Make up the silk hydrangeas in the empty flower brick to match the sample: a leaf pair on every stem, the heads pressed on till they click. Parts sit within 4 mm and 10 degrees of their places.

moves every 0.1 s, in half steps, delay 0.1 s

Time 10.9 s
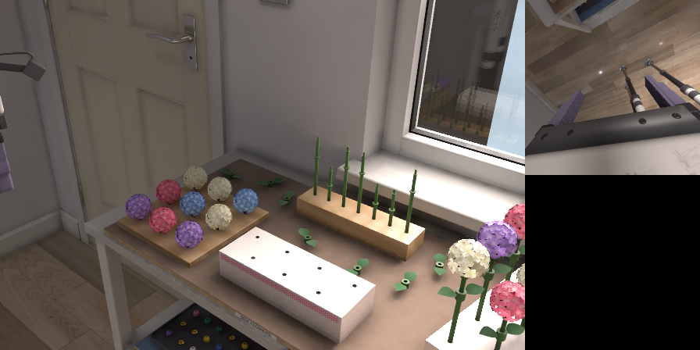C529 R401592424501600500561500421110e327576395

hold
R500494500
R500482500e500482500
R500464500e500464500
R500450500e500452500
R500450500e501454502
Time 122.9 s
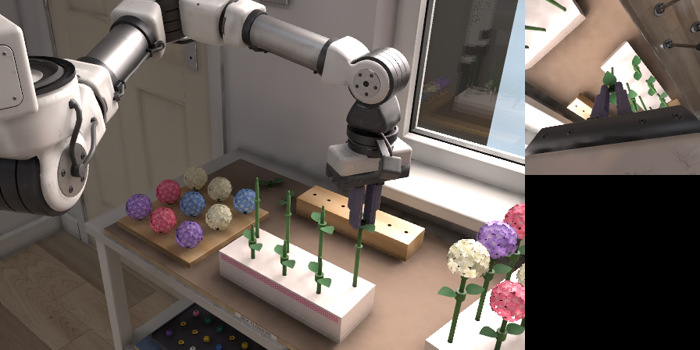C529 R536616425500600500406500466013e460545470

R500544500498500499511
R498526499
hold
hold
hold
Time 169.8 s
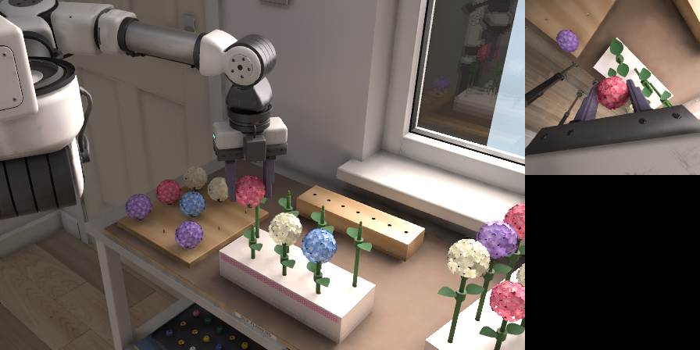C529 R493616449500600500597500525049e406551472

hold
R500500500
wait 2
R504510485
R507522473
R505528476
R501526488
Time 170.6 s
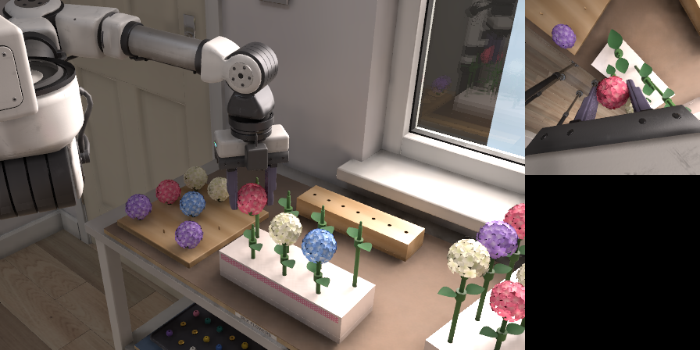C529 R494620445500600500597500525049e409552473

R501522496
R501516498
R500508500
hold
hold
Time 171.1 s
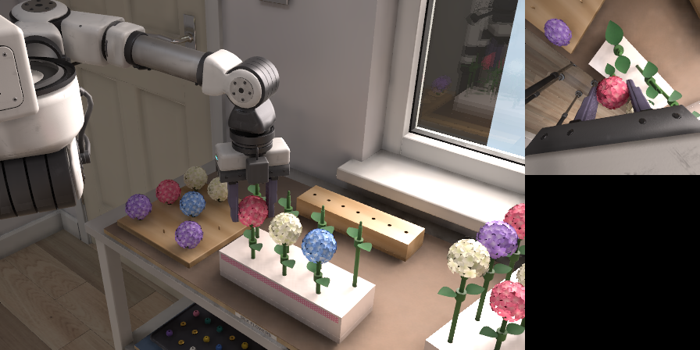C529 R494623444500600500597500525049e410554473

hold
R500508500
R502514501
R502518501
R499518502
hold
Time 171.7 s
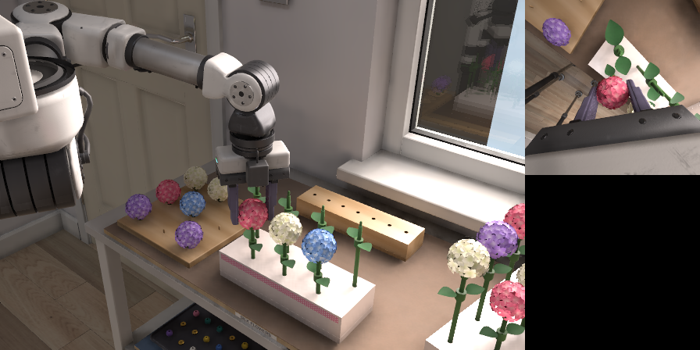C529 R494624444500600500597500525049e410555474

hold
hold
R502508501
R502500501
R502492501
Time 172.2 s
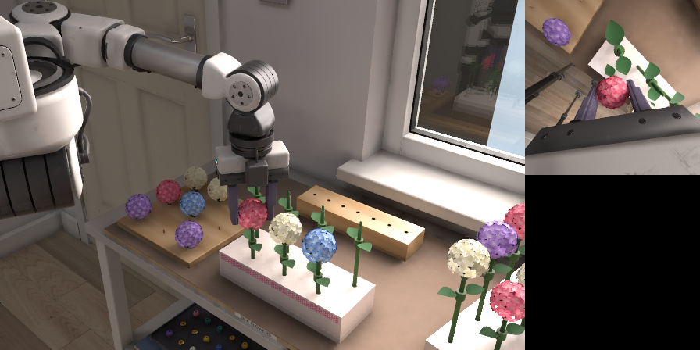C529 R494624444500600500597500525049e410555473

R500486500
R500488500
R500494500
hold
hold
hold
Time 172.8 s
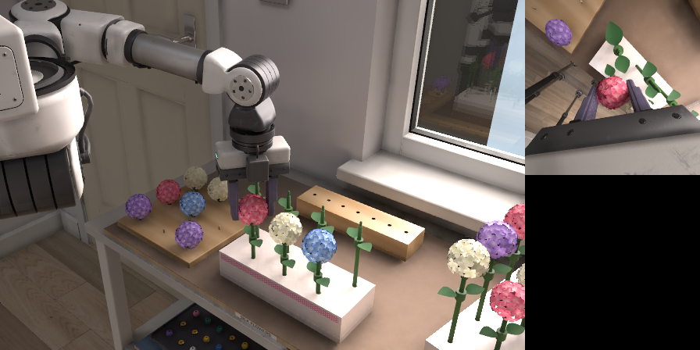C529 R494622444500600500597500525049e410554473

hold
hold
R499508502500500500509
R499516502500500500510
R499512502500500500503
R500504500
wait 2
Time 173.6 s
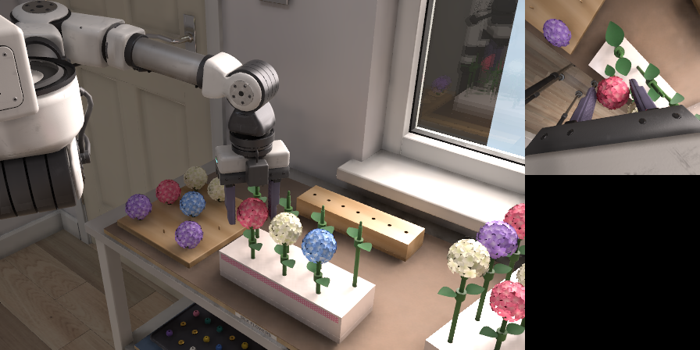C529 R494624445500600500597500525052e410555473

hold
hold
R500478500500500500507
R500456500
R499440504
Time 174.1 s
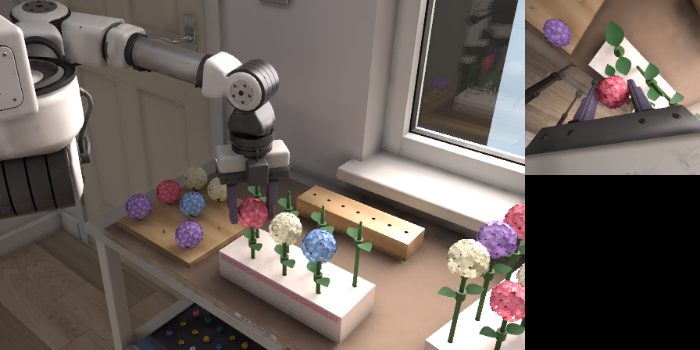C529 R494621445500600500597500525052e409552473

R496438512500500500512
R487450540
R479470572
R472494594
R471514603
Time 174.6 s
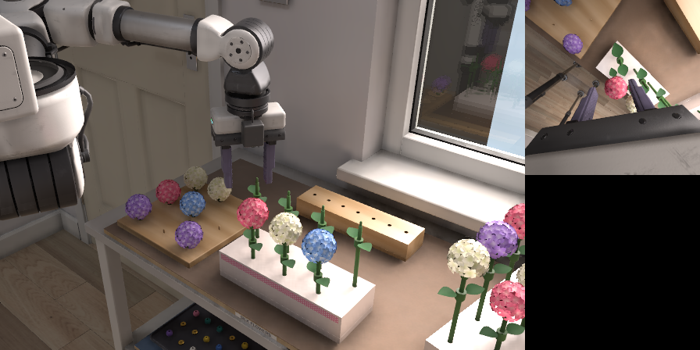C529 R491609455500600500597500525064e401550470

R469536602
R470550597
R470558595
R471560593
R472560594
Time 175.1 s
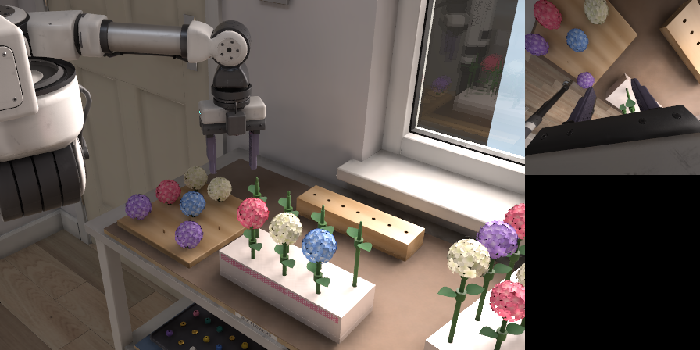C529 R483620481500600500597500525064e394558468

R472560594
R472558594e496542502
R473556590
R478546573
R485532551
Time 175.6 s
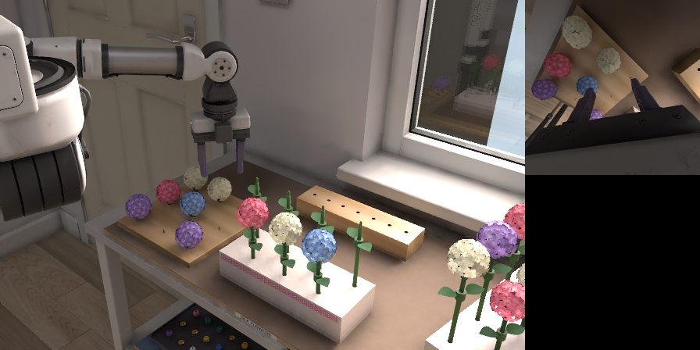C529 R475636506500600500597500525064e394568469

R493516527
hold
hold
hold
hold
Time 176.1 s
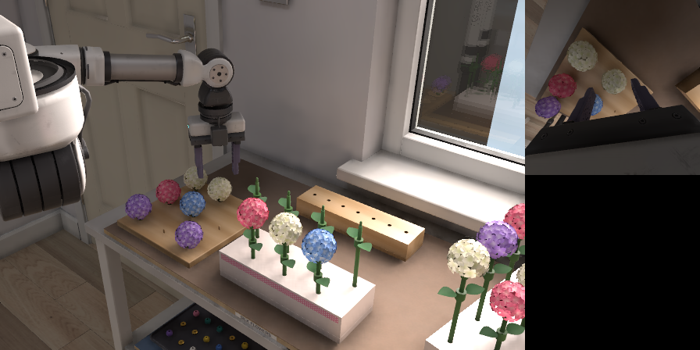C529 R474638509500600500597500525064e394569469

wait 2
R502514497
R502528497
R502540497
R501540498
R501538498500502500500
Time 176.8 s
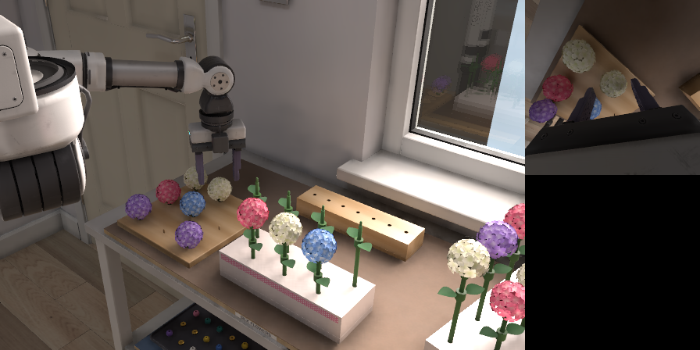C529 R475644509500600500597500525064e395572469

R501532498
R502518501
R500506500
hold
R500500500500500500480
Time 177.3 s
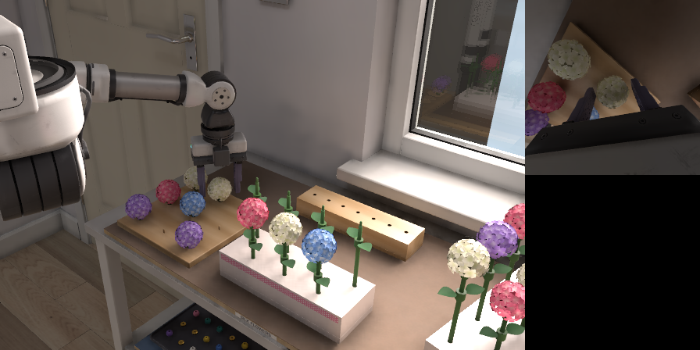C529 R475650509500600500597500524064e395574470

R500500500
hold
hold
hold
hold
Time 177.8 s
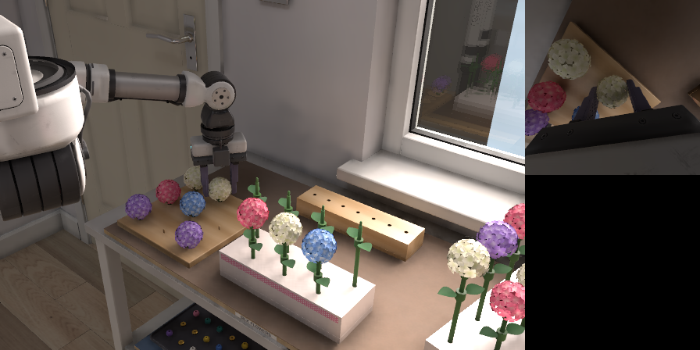C529 R475650509500600500597500524049e395574470

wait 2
R501478498
R504456495
R514440481
R530436463
R546436442
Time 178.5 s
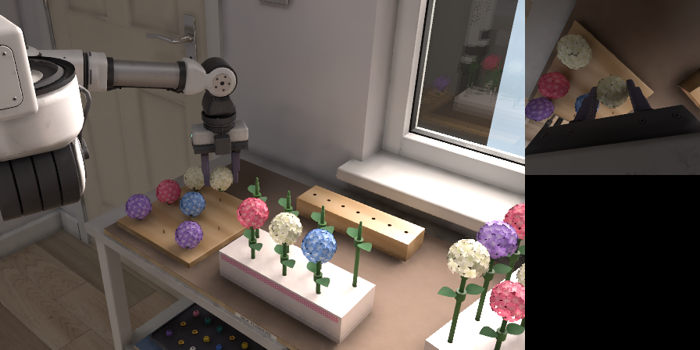C529 R478639505500600500597500524049e396568470

R554436431
R558436426
R559438424
R559438424
R559440424
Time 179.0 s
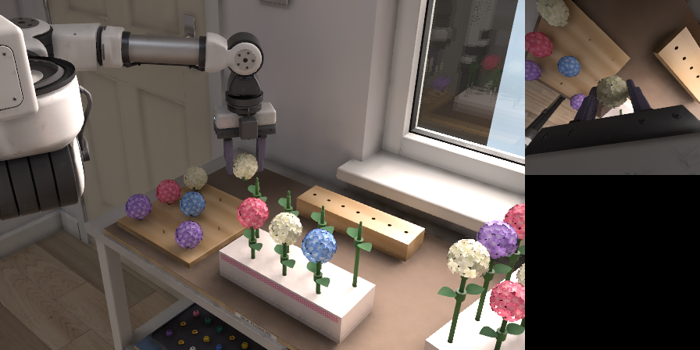C529 R492622486500600500597500524049e404559472

R560444423e550478513
R562450419e556478512
R565456416
R566462415
R566468415
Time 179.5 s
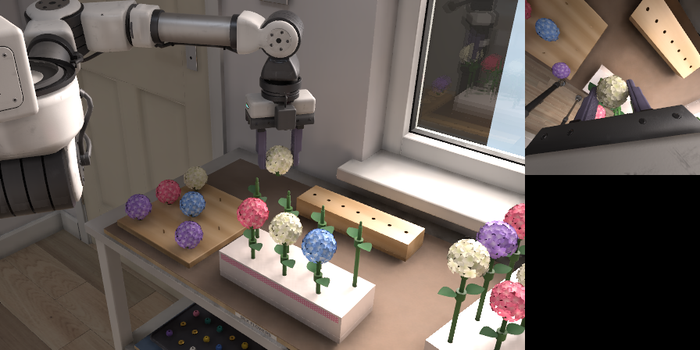C529 R509610465500600500597500524049e420552475

R567472413
R568476411
R568480411
R570482413
R565484416501498498500
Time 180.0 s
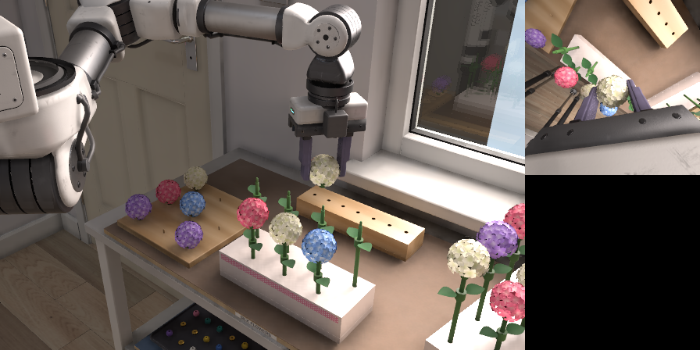C529 R528603439499600500597501524049e443546474

R551488431
R537490453
R521494476
hold
hold
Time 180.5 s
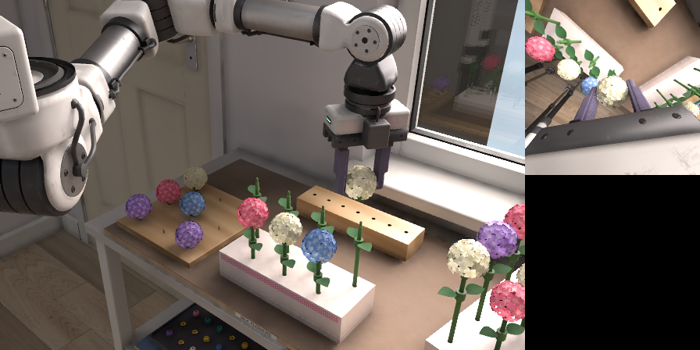C529 R535601431500600500597500525049e455544471

hold
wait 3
R503510482
R505522466
R504528471
R502528484
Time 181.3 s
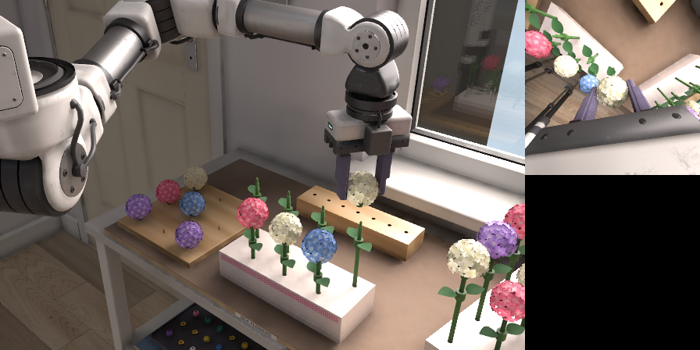C529 R536605426500600501597500525049e458545471

R499524494
R500518497
R500510500
hold
hold
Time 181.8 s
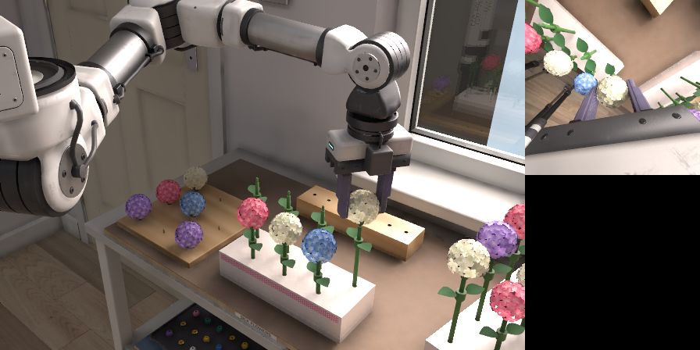C529 R536609425500600500597500525049e458547471

hold
R500508500
R500514500
R501518498
R503518500
R502518501
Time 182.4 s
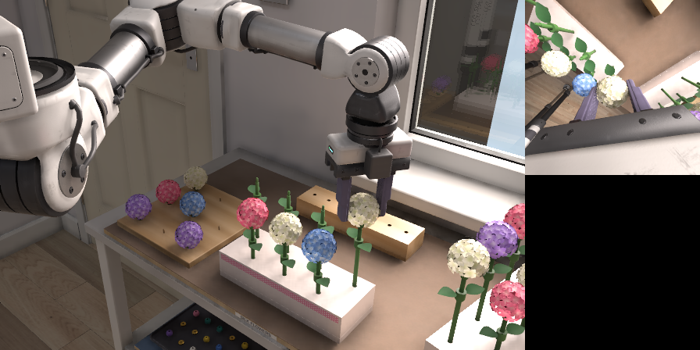C529 R536610425500600501597500525049e459548471

hold
hold
R499510502
R499500502
R502492501
R500486500
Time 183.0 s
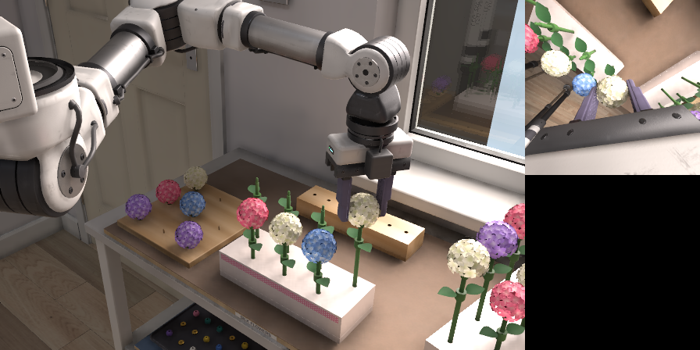C529 R536610425500600500597500525049e459547471

R500488500
hold
hold
R500500500
hold
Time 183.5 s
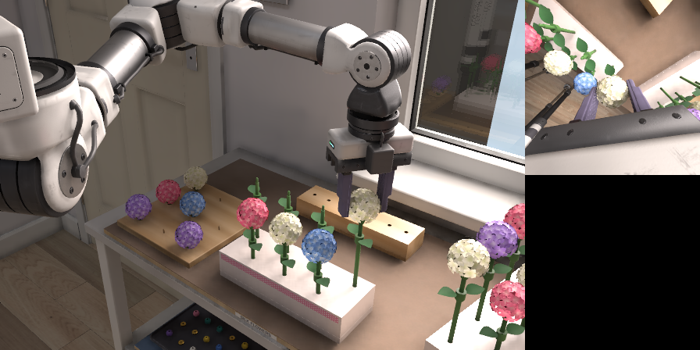C529 R536608425500600500597500525049e458547471

hold
hold
R499508502500502500509
R497514500500502500510
R497512500498500499503
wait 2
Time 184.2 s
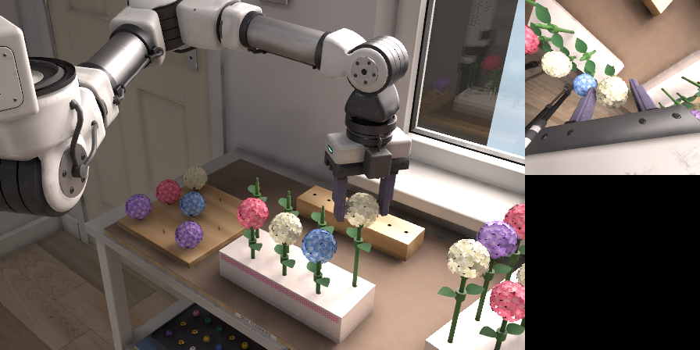C529 R535610426500600500597500524059e458548471

hold
hold
hold
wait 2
R500478500502500501507
R500454500502500501512
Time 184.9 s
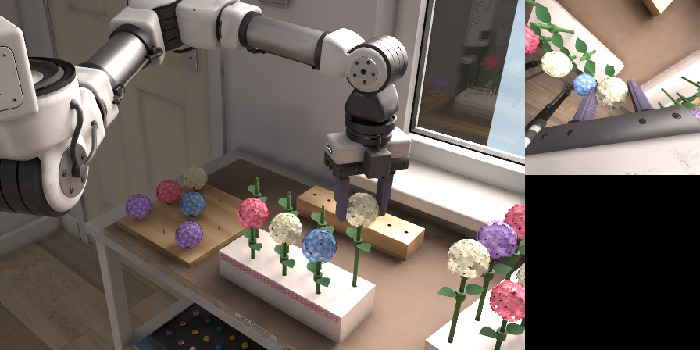C529 R535609426500600500597500524052e458547471

R498438503500500500500
R490438510
R466454532
R439478555
R423506570
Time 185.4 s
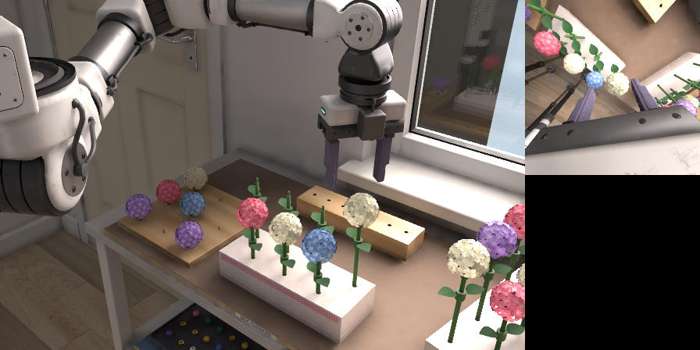C529 R527596433500600500597500524064e448542472

R418526574
R418538574
R418540574
R418540574
R418540574
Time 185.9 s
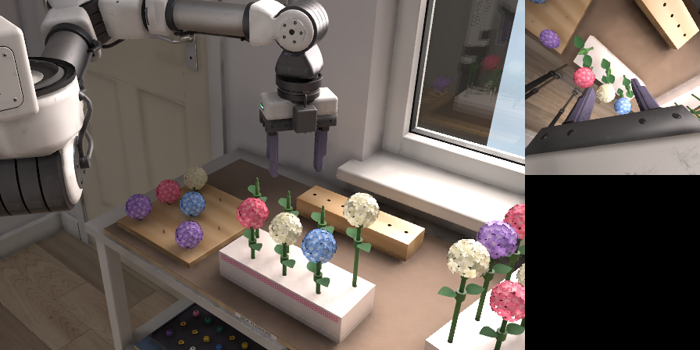C529 R505606453501600500597499524064e420549475

R418542574
R418544574499500502500
R421544573
R421544573
R421546573
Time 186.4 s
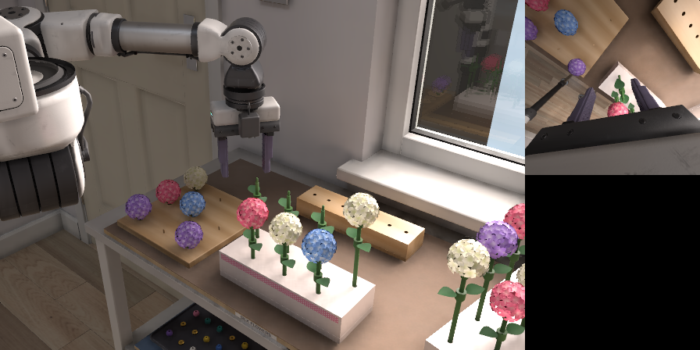C529 R487616470500600500597500524064e396558469

R419546572
R419546572
R421546573
R421546573
R421546573e457528471
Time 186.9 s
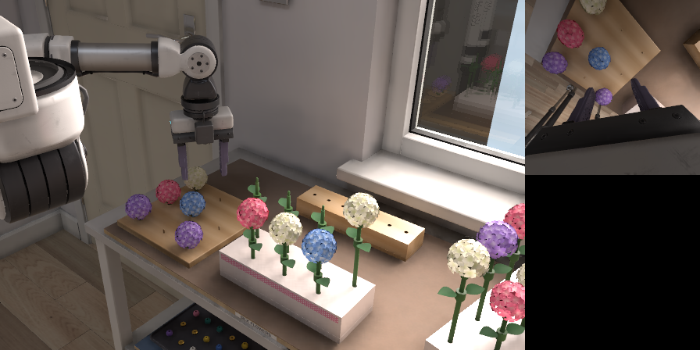C529 R466628489500600500597500524064e380565461

R422544572
R424542568
R438536556
R456526539
R476514522
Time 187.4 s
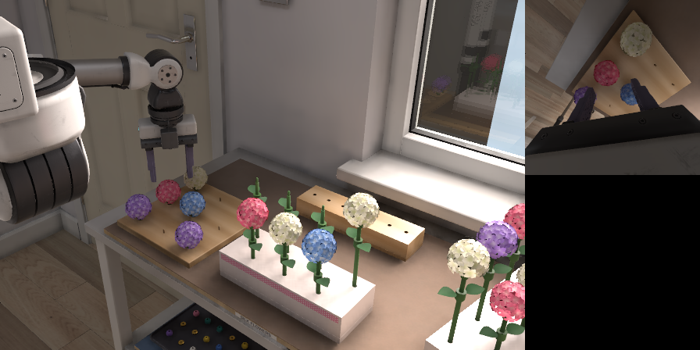C529 R448638504500600500597500525064e373570455

hold
hold
hold
hold
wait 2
R499514502
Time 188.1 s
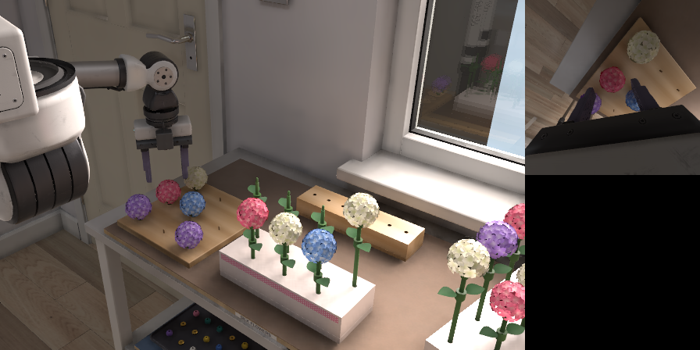C529 R447639505500600500597500525064e373570455

R498528503
R499540502
R500540500
R500538500
R500530500
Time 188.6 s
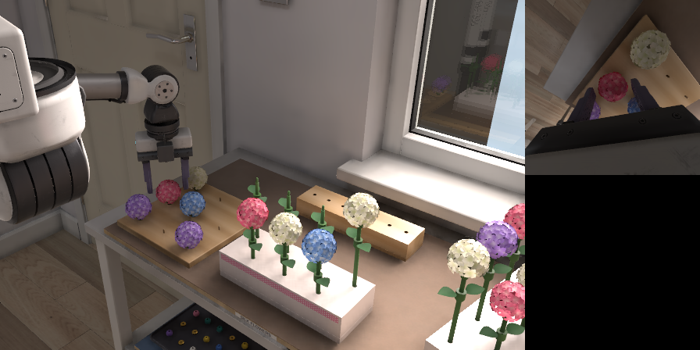C529 R447647506500600500597500525064e374574456

R500518500
R499506502
hold
R500500500500500500480
hold
hold
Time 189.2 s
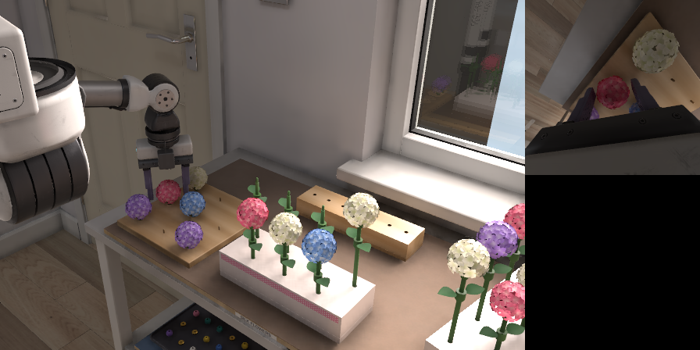C529 R447650506500600500597500525064e374576456

hold
hold
hold
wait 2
R500480500e498494499
R501456498e498488499
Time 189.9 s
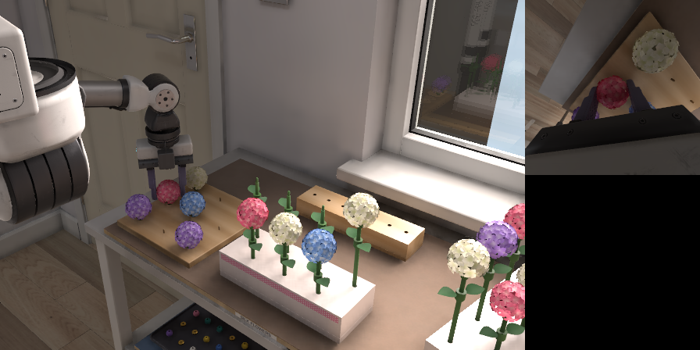C529 R447649506500600500597500525049e374575456

R508438493e497474500
R519430484
R534420471
R546414462
R558428449
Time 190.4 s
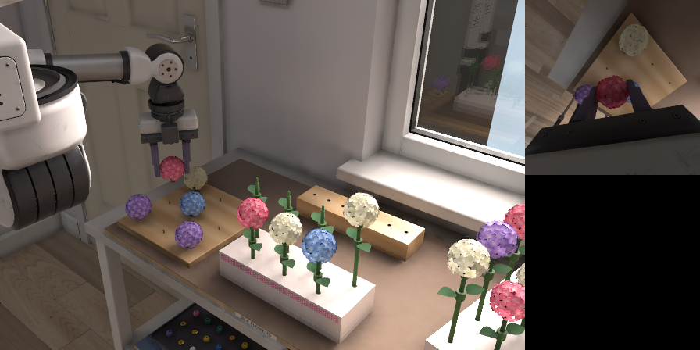C529 R453630500500600500597500524049e375566456

R567440440
R574448438
R573454435
R576456432
R577456433e555478533
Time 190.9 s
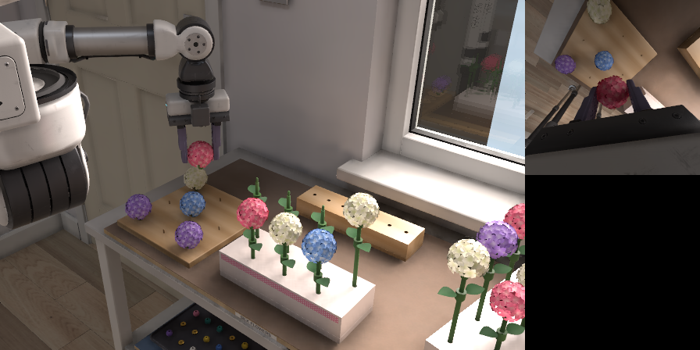C529 R472616484500600500597500524049e385558462

R576456435
R575458433
R576462432
R579462431
R580466432
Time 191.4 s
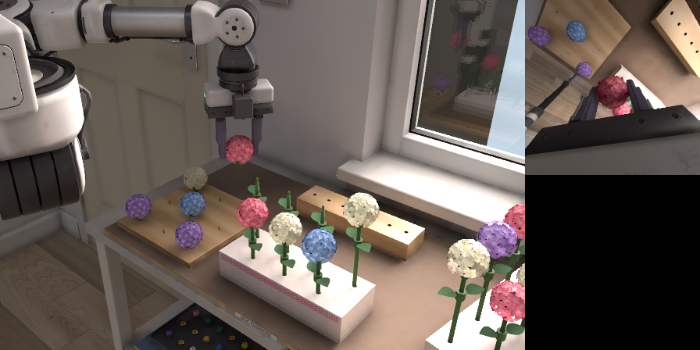C529 R492605466500600500597500524049e402550470

R580470432
R580476430
R581480428
R581484428
R576488435
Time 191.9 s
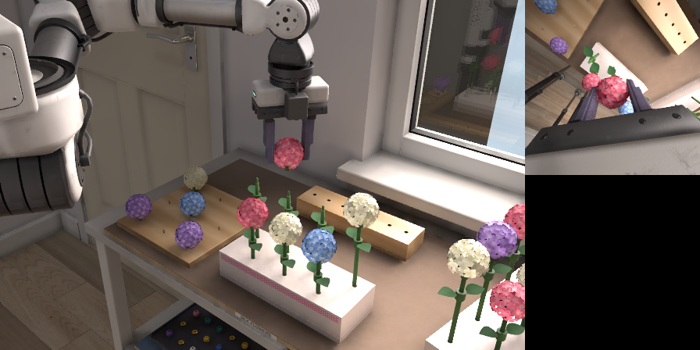C529 R513599448500600500597500524049e427544474

R556506452501500498500
R530524473
R511522488
hold
hold
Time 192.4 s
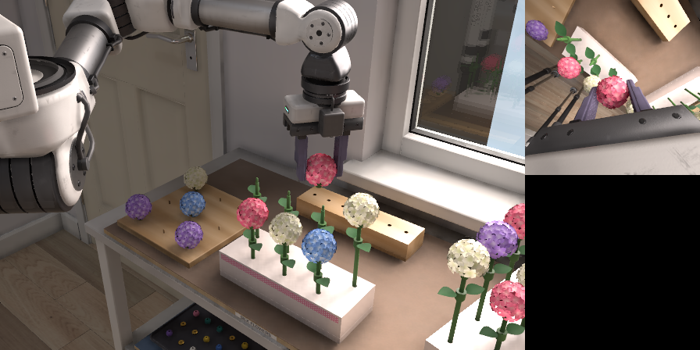C529 R521602441500600500597500524049e437544474

hold
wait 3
R505512486
R509522474
R510528477
R506528489
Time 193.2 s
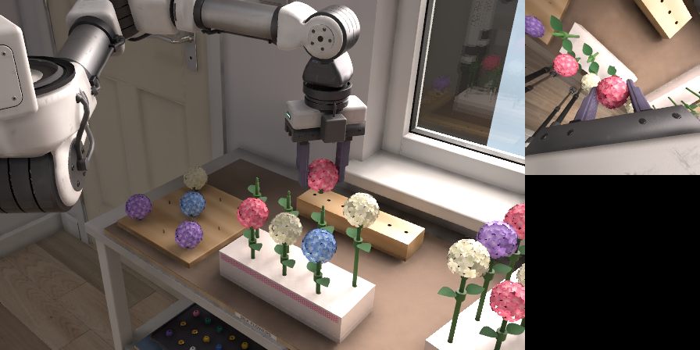C529 R522605438500600500597500524049e440545474

R501524496
R498516499
R500508500
hold
hold
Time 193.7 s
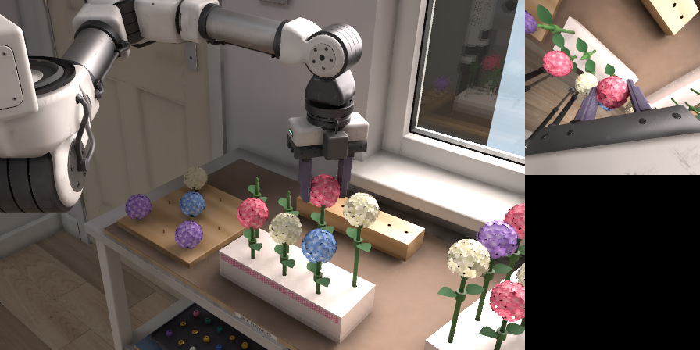C529 R523609437500600500597500524049e441547474

hold
R500506500
R500514500
R500518500
R500518500
R500518500
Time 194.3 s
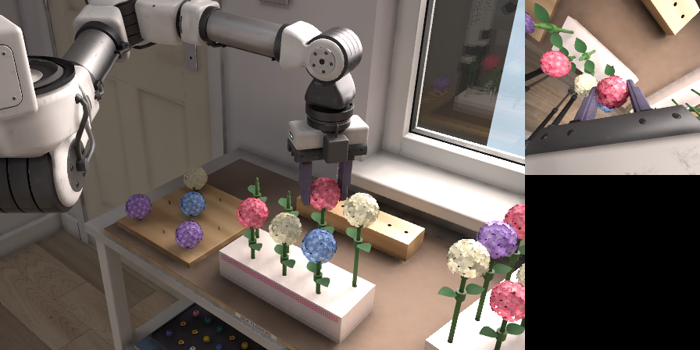C529 R523610437500600500597500524049e441547475

hold
hold
R499508502
R499500502
R500492500
R500486500
